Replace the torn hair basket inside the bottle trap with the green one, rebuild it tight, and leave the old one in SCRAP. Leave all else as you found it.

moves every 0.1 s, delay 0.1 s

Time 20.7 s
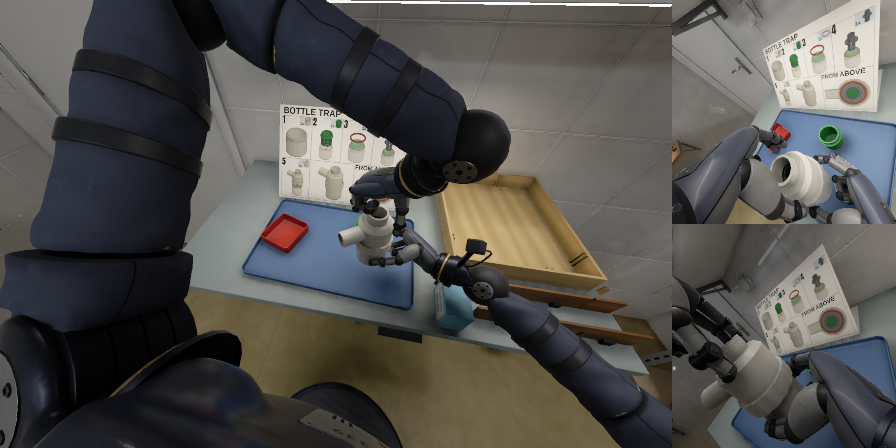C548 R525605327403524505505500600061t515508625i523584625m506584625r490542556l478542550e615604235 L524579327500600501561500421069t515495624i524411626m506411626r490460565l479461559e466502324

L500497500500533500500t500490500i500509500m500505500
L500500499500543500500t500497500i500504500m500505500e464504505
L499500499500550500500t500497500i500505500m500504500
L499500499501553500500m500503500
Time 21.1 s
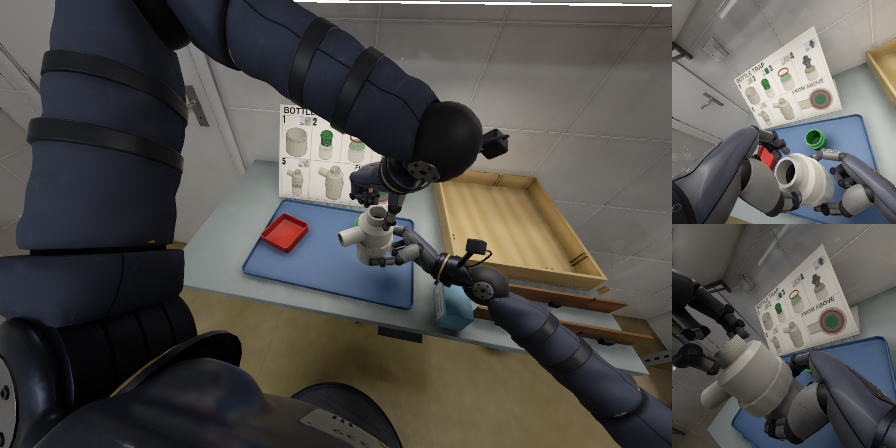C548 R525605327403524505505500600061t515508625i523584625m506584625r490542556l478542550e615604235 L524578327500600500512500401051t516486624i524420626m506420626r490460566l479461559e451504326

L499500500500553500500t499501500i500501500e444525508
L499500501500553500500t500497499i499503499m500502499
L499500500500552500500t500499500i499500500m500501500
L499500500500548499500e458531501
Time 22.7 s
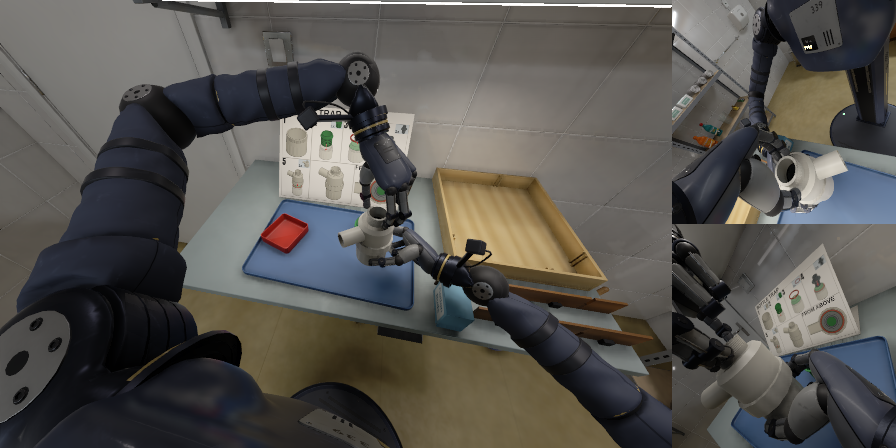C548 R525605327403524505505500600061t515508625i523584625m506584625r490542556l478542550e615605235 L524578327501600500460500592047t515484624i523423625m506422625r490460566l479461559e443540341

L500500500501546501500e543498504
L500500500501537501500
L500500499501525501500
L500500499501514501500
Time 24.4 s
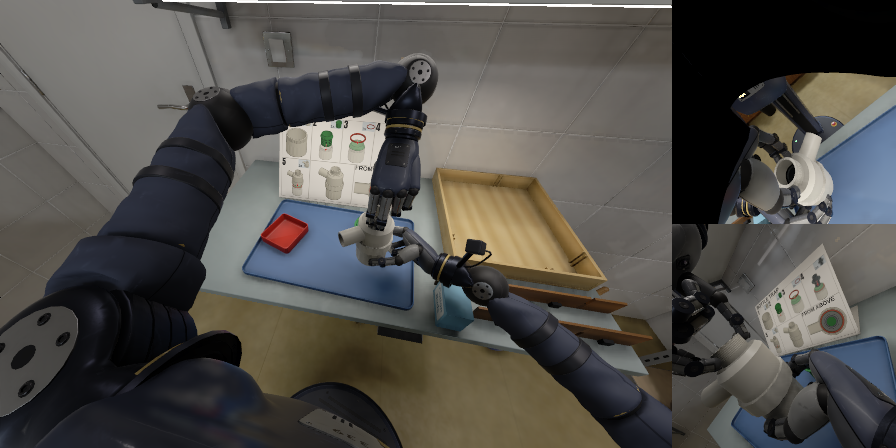C548 R525605327403524505505500600061t516508625i523583625m506584625r490542556l478542550e615605235 L524578327500600500523500597037t515480624i524429626m506429625r490460566l479461559e456540342

L499499500500461500500i498515496m500514495l501500497
L499499500499451500500t507469490i498516496m499515495r500500497e455499495
L499499500499447499500t507471491i498515496r500500497l501499498
L499499499500446499500t507473492l500500498e451495488
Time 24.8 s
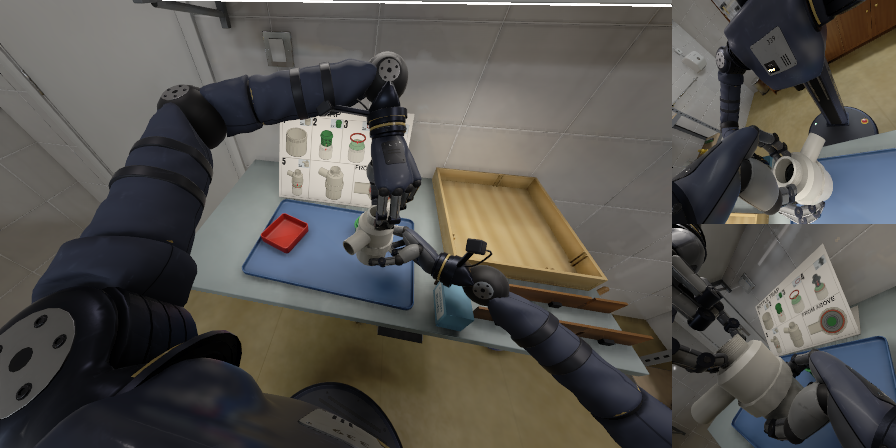C548 R525605327403524504504500600061t515508625i524584625m506584625r490542556l478542550e615604235 L524578327499600500464500593034t513477624i524429625m506428625r490460562l479461556e439539340

L500499499500446500500t506474493i498514497m500513496r500500497l500500498
L500499499500446500500t506476493i499513497m500512496l500500498e460487483
L500499499500449499500t505477494i499512497m500511497r500499497l500499498
L500499499500453499500t505479495i499511498m500510497l500499498e476478483
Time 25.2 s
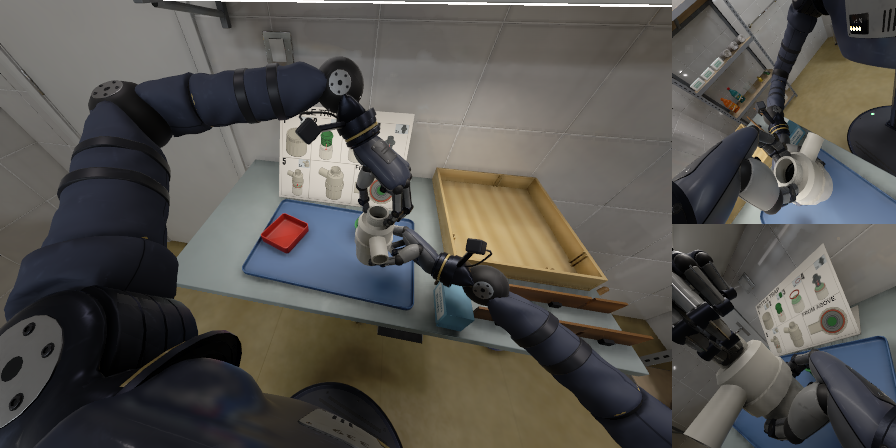C548 R525605327403524504504500600061t515508625i524584625m506584625r490542556l478542550e615604235 L524578327499600500409499541034t515478624i524429625m506429625r490460559l479460554e423534334

L500499499500456499500r500499498l500499498
L500500499500457499500t504483496i498509498m500508497e494474487
L500500499500458500500t504481495i498510497m500509497r499499499l500499499
L500499500500457500500t504481496i498510498r499499499l500499499
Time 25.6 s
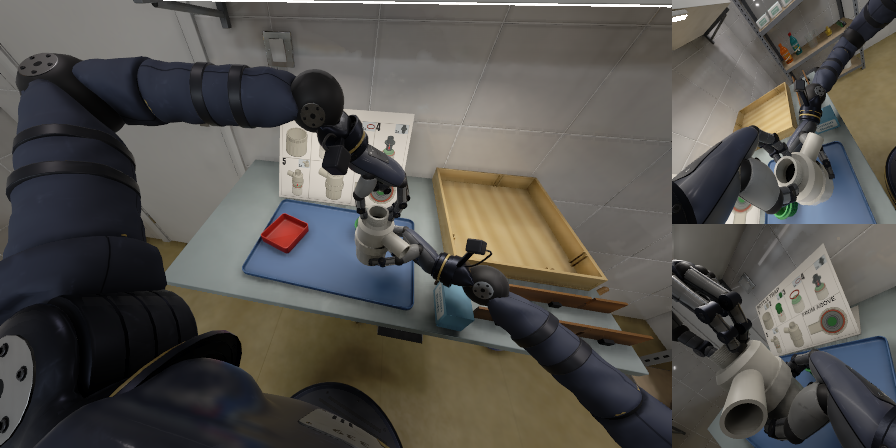C548 R525605327403524504504500600061t515508625i524584625m506584625r490542556l478542550e615604235 L524578327501600499402500478034t515478624i524428625m506429625r490459557l478459552e420524329

L501499500500456500500t504480495
L501500500500454500500t505478494i499512497m500511496r500499499e532468497
L501500499500450500500t505477494
L501499499500447501500t505478494e554464494
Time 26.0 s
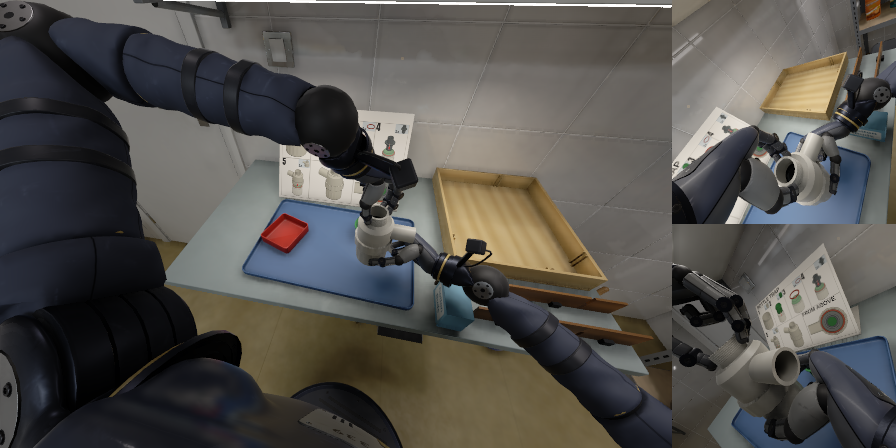C548 R525605327403524504504500600061t515508625i524584625m506584625r490542556l478542550e615604235 L524578327501600499435500424034t515478624i524429625m506429625r490458556l478458551e432512327

L501499500500445501500t505477494m499510497r500499500
L501499500500445501500e560473489
L500500500500445501500
L500500499500450501500e549483485
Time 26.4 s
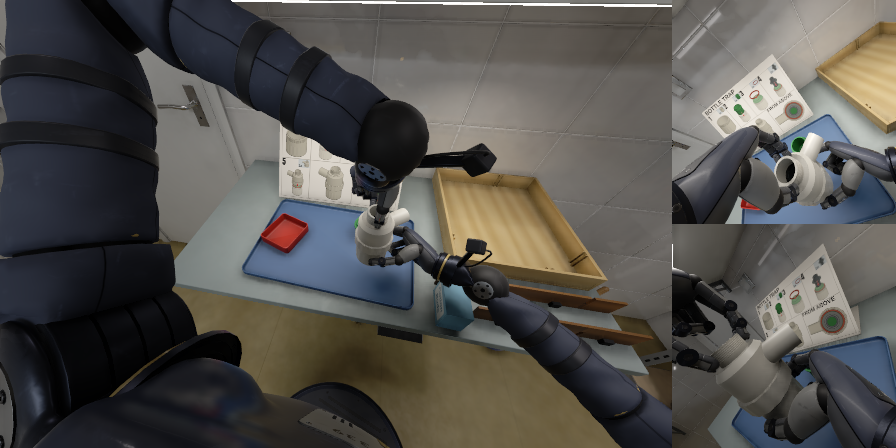C548 R525605327403524504504500600061t515508625i524584625m506584625r490542556l478542550e615604235 L524578327502600500508500400034t515478624i524429625m506429625r490457556l478458551e455501323

L500500499500458501500
L500499499500469501500t502488498i499506499m500505499
L500500499500480501500t499500500i500501500m500501500
L500500500500490500500t500502500i500499500m500499500
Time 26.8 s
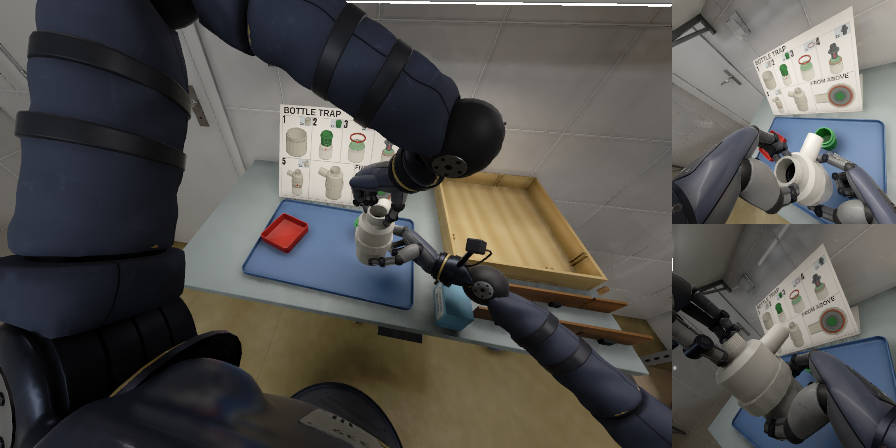C548 R525605327403524504504500600061t515508625i524584625m506584625r490542556l478542550e615604235 L524577327501600500559500419035t515478624i524428625m506429625r490457556l478458551e467498320

L499500500500496500500t501503500i500497500m500497500
L499500499499501500500t501503500i500496500m500496500
L500500499500504500500t501503500i500496500m500496500e498497498
L500500500500515500500r500501502l500501501
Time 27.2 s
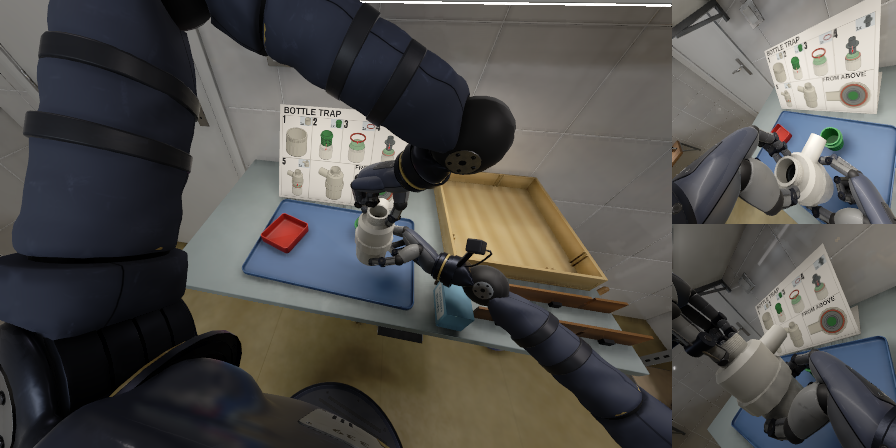C548 R525605327403524504505500600061t515508625i524584625m506584625r490542556l478542550e615604235 L524578327501600500562499422042t515482624i524425625m506425625r490457556l478458551e467498320

L500500500500530500500m500498500r500500504l501503503
L499500500500544500500r500502506l500501504
L499499500500553500500r500501503l500501503e451510509
L499499500500557500500i499500500r500503504l500499504
